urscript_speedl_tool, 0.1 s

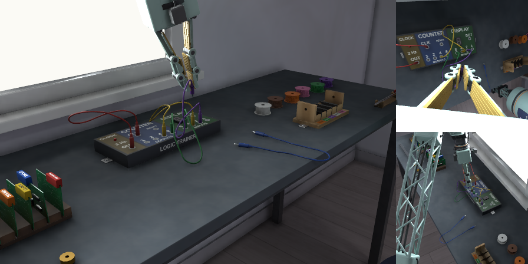R -27 277 1041, 22 95 22, 88 -29 39, 9. Camera 466, 0 37 93, 100 1 0

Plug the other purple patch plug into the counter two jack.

speedl(in_tool([0.046, -0.166, -0.039, 0.26, -0.81, -0.61]), a=5)
rq_move(255)
